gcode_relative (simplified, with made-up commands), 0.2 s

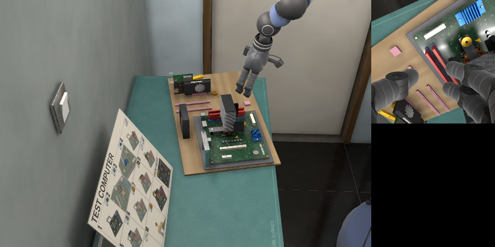R 751 -61 972, 19 -7 -98, 40 92 1, 33, tips 0 -31 177, 15 26 178, -15 24 178. Base. Camera 830 1217 1939, 8 -74 -67, -100 -9 -3

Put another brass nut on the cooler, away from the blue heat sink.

G91 G1 X11.8 Y-37.7 Z-21.3 A1.0 B2.3 C3.5 S27.9
M100 (thumb) 0.0 0.0 -0.5
M100 (index) 0.0 -2.4 -0.5
M100 (middle) 0.0 -3.0 -0.5
